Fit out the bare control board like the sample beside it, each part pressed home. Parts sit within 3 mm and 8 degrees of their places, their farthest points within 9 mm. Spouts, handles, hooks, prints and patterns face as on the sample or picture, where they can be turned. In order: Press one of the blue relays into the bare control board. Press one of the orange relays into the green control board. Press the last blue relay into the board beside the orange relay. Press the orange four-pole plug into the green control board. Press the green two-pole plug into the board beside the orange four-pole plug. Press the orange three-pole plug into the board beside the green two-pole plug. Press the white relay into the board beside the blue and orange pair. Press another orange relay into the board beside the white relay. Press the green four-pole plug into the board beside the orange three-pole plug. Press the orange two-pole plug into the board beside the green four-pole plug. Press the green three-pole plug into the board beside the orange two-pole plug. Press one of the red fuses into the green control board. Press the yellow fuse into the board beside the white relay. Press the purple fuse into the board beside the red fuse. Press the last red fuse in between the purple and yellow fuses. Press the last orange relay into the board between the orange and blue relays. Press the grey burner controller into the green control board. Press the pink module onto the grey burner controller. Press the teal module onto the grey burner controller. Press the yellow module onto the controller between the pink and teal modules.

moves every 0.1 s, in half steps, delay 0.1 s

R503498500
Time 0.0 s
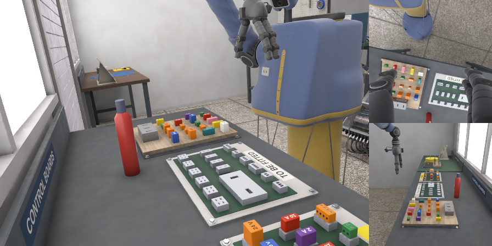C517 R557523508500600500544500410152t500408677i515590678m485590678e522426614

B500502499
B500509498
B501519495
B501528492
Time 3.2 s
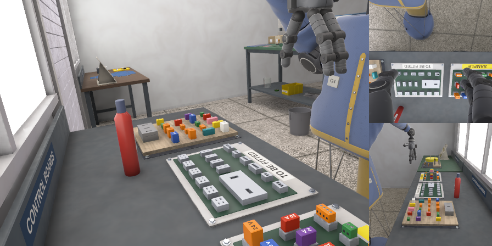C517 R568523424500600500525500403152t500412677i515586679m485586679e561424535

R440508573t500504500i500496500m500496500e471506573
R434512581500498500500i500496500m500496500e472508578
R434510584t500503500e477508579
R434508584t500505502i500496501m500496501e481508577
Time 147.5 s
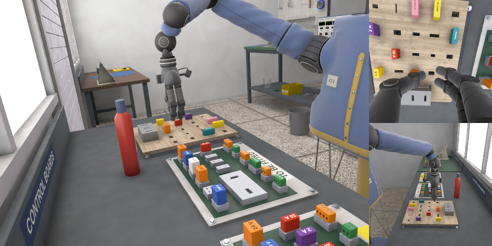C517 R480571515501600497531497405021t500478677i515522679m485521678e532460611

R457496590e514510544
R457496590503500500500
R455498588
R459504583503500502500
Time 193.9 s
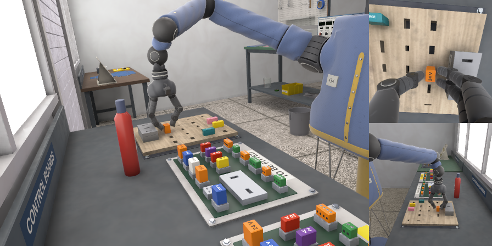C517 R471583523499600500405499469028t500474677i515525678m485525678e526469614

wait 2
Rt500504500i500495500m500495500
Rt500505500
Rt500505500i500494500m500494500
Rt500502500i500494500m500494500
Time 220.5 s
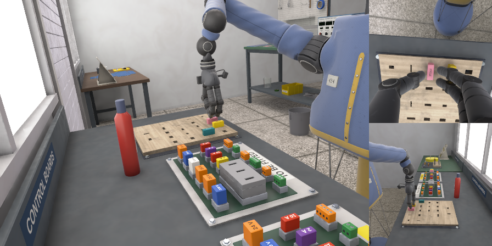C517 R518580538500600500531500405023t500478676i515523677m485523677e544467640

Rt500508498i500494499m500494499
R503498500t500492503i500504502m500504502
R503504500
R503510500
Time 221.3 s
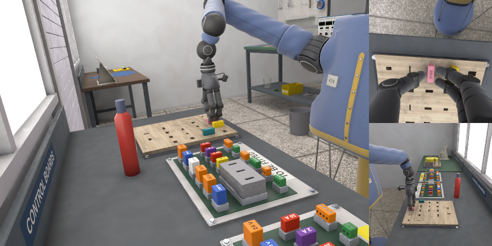C517 R518584538500600500531500405023t500477676i515522678m485522678e542469639

hold
R501500498e502500501
hold
hold
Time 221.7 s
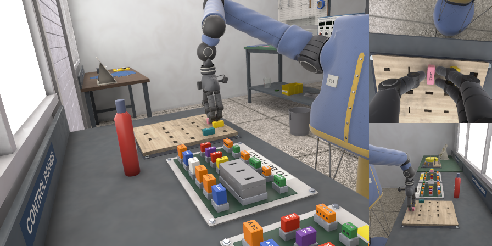C517 R518585538500600500531500405023t500477676i515522678m485522678e542469639

hold
Rt500504500i500496500m500496500
Ri500495500m500495500
Rt500505500i500495500m500495500
Rt500505500i500495500m500495500
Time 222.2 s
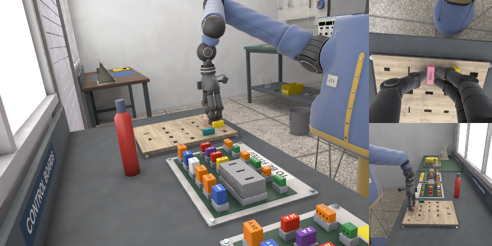C517 R518585538500600500531500405016t500480676i515518678m485519678e542469639

Rt500501500i500499500m500499500
Rt500509496i500492497m500493497
Rt500519490i500485493m500485493
Rt500527486i500479490m500479490
hold
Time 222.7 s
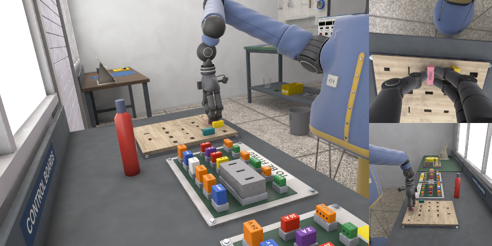C517 R518585538500600500531500405011t500483676i515516678m485516677e542469639

R503490500t500525488i500479491m500480492
R504480498
R504472498
R503466500
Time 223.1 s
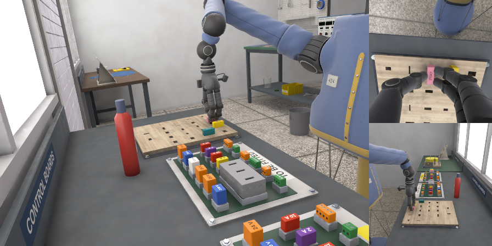C517 R518583538500600500531500405011t500483675i515516678m485516677e542468640

R503460500
R502454497
R503450482e511474488
R504450463e503468471
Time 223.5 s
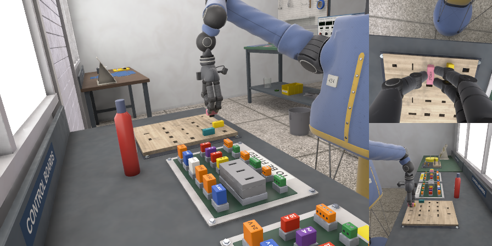C517 R518575538500600500531500405011t500483675i515516678m485516677e545465640

R505464430e484468443
R505480406e467474421
R503492390e458478407
R503496390498500499500e461484409
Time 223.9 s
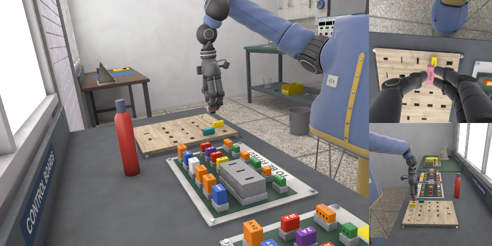C517 R519568523500600500531500405011t500483675i515516678m485516677e542458628

R506500390e462488408
R505498394e465492410
R505498391497500500500e468494407
R507498393e472496410
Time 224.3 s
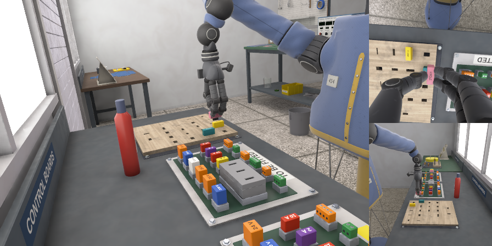C517 R519569500500600500531500405011t500483675i515516678m485516677e534454607

R506498390497500500500e475498407
R505498391e479500407
R505498391497500500500e480502406
R504498393e484506408
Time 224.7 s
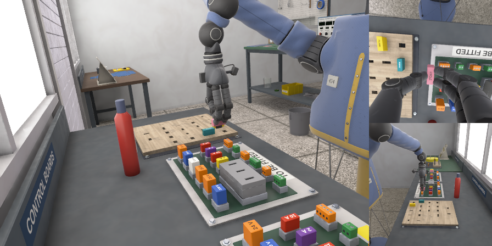C517 R519569477501600500531499405011t500483675i515516678m485516677e530452585

R505498391e487506406
R505500391497500500500e492508407
R505498391e495508406
R507496393e497510406
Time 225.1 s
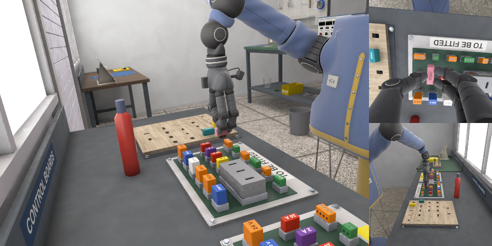C517 R519569454501600499531498405011t500483675i515516678m485516677e527452564

R505496394e500512405
R505500394497500500500e505514406
R505500399e508514411
R504500407e510516419
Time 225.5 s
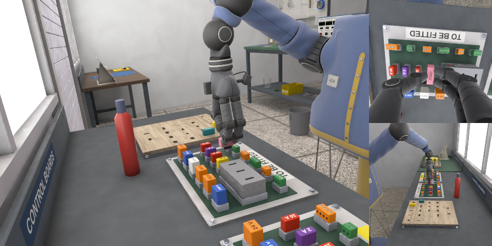C517 R520569432501600498531498405011t500483675i515516678m485516677e528454543

R503504429e506516436
R504510452e501516457
R503510475
R502508490
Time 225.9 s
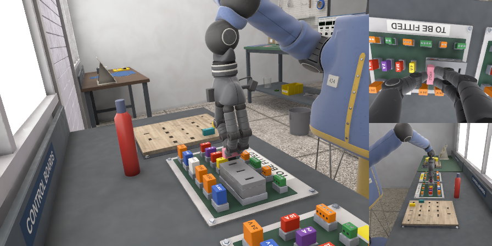C517 R520570419501600498531498405011t500483675i515516678m485516677e530456528

hold
hold
hold
hold
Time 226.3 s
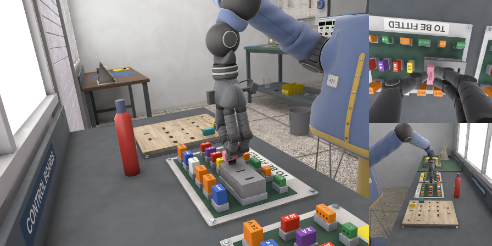C517 R520571418501600497531497405011t500483675i515516678m485516677e530457527

R503500500497502500500
R504502498
hold
R502500497
R501502498
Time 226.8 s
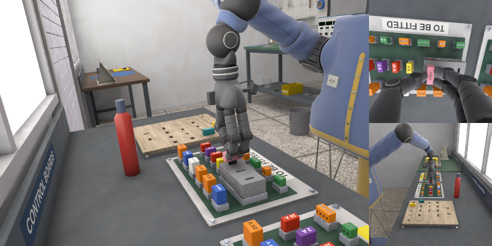C517 R520572418501600496530496405011t500483675i515516678m485516677e529458528

R503506500
R503508500
R503508500
hold
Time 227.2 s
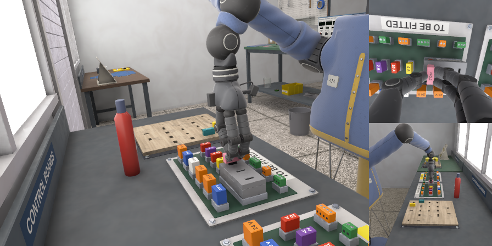C517 R520573418501600496530496405011t500483675i515516678m485516677e529458528

hold
hold
R503512500
R503520500
R501524498
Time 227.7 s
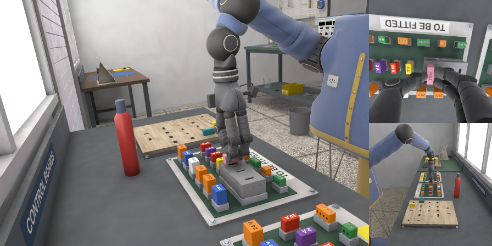C517 R520574418501600496530496405011t500483675i515516678m485516677e528459528

R501520498
R503522500
hold
R503518500
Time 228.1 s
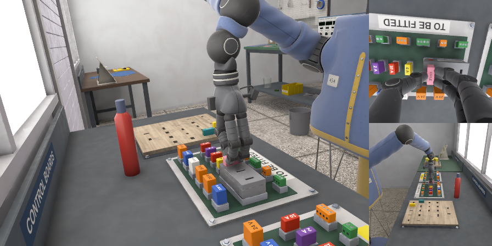C517 R520575418500600496530496405010t500483675i515516677m485516677e527460528

R503512500
R503506500
R503502500
R503500500
hold
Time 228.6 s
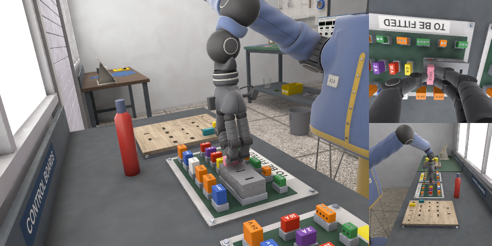C517 R520575418501600496530496405011t500483675i515516677m485516677e528460528

hold
R503500500t500513495i500489496m500490496
R503498500t500500499i500499500m500499500
Rt500499500i500501500m500501500
R503498500t500498500i500502500m500502500
Rt500498500i500503500m500503500
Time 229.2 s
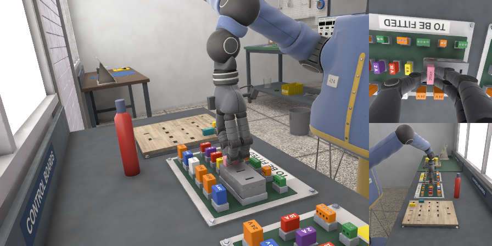C517 R520575418501600496530496405015t500481676i515518678m485519678e528460528

R504496498
R504488498
R503478500t500499500i500502500m500501500e510488500
R501460508t500498501m500501500e514478508
R501448520m500501500e512472521
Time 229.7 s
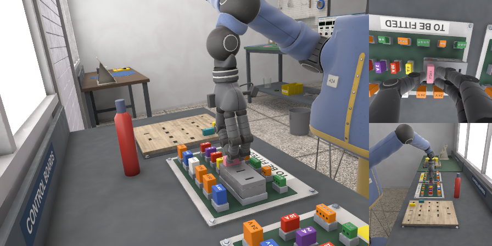C517 R520573418501600496530496405019t500479676i515521678m485521678e529458528

R497454554t500498501e503474551
R493474588503500500500
R488488608
R488494611e486492600
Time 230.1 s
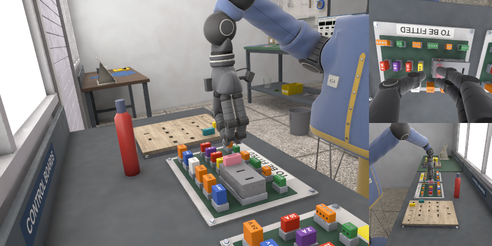C517 R519565429500600496530497405022t500477677i515522678m485522678e530452539

R492498609e492494599
R493498607e497496595
R491498608504500501500
R489496607
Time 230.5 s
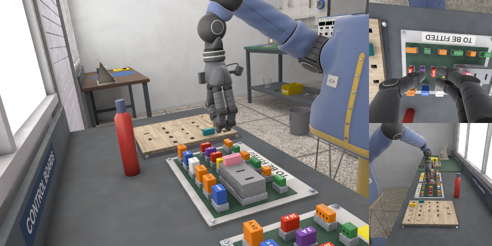C517 R517564452501600497530497405022t500477677i515522678m485522678e528451561

R491498608e506502597
R491498608503498500500e510500597
R492496606e514502595
R492498606e516506596
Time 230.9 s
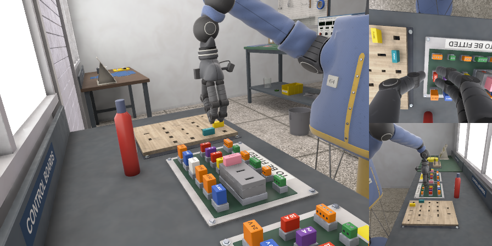C517 R514564475500600498530498405022t500477677i515522678m485522678e530451583

R492502606504500501500
R491508604
R493534576
R496558548e489532534
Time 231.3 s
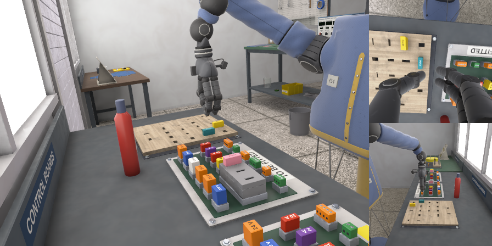C517 R512565498500600499531499405022t500477677i515522678m485522678e534452603

R500562517
R502548504
R502528497502500501500
R504516498
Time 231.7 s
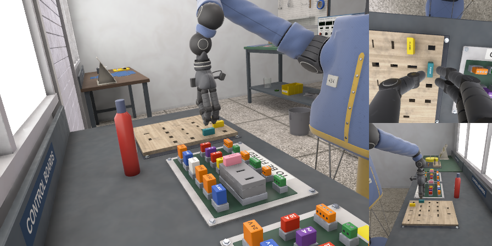C517 R512577505500600499531499405022t500477677i515522678m485522678e531458607

hold
R503500500
hold
hold
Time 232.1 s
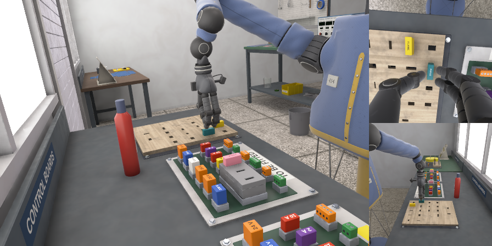C517 R512579505500600500531500405022t500477677i515522678m485522678e530460607

R502506497
R502514497
R503520500
R503520500
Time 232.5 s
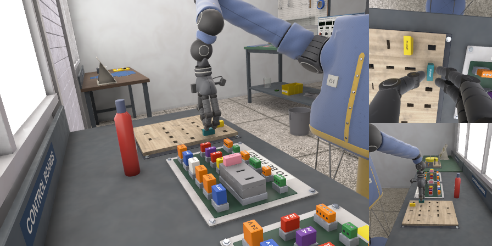C517 R512581504500600500531500405022t500477677i515522678m485522678e529461606

R503516500
R503508500
R503502500
R503500500
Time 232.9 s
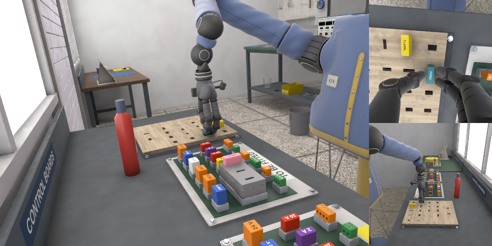C517 R512585505500600500531500405022t500477677i515522678m485522678e528463606

hold
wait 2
Rt500505500i500495500m500495500
hold
Rt500505500i500495500m500495500
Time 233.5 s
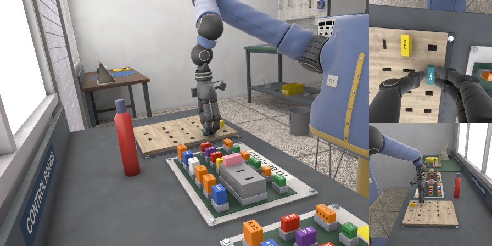C517 R512585505500600500531500405018t500479677i515520678m485519678e527463606

Rt500501500i500495500m500495500
Rt500506497i500496498m500496498
Rt500516493i500488495m500488495
Rt500526488i500482492m500482492
Rt500527487i500480491m500480491
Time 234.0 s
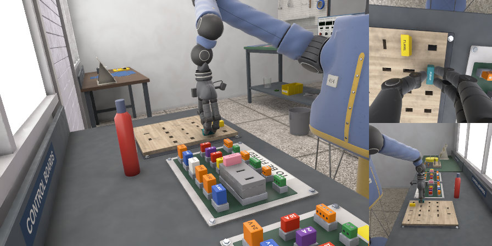C517 R512585505500600500531500405012t500482676i515517678m485516678e527463606

R502494497i500479491m500479491
R504486498
R504476498e510486502
R503470500
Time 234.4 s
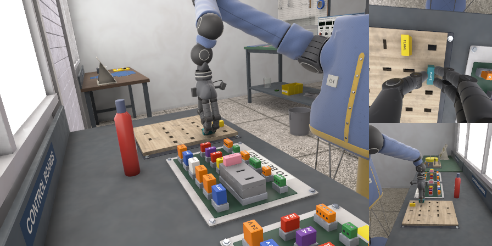C517 R512584505500600500531500405011t500483676i515516678m485516678e528462606

R501462498
R501458498
R502448497
R505436496
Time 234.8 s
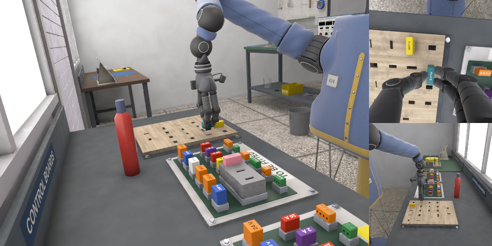C517 R512577505500600500531500405011t500483676i515516678m485516678e531458607

R506436477e519468487
R511448442e508468454
R516466411e492478424
R516484397500500500500e482488414
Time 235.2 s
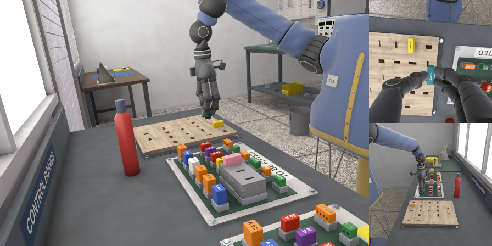C517 R513565500500600500531500405011t500483676i515516678m485516678e534452603

R516496397e480496413
R518498398e481500411
R519500399e483502413
R519498396497500500500e486502412
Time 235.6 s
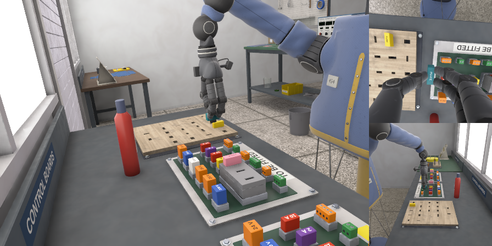C517 R515564478500600500531500405011t500483676i515516678m485516678e531450583

R518498393e490504410
R517500395e492508409
R519498396e496508412
R519498396497500500500e498508411
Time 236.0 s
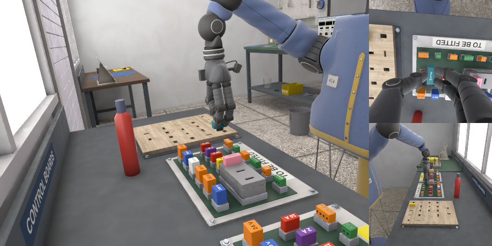C517 R518564457500600500530499405011t500483676i515516678m485516678e529449563

R519498396e502510409
R518498398e505512409
R519498396e508514408
R517498395497500500500e512514409
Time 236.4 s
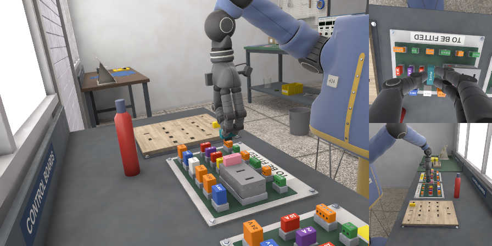C517 R521564435501600499530499405011t500483676i515516678m485516678e531450543

R518500398e517516409
R518500398e521516407
R518504401497500500500e520520409
R517510405e518526415
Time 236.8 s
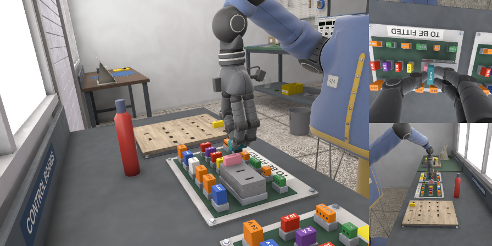C517 R525564411501600498530498405011t500483676i515516678m485516678e536454518

R513522429e510530434
R507532459e499530460
R503530485497500500500e489524485
R502520497
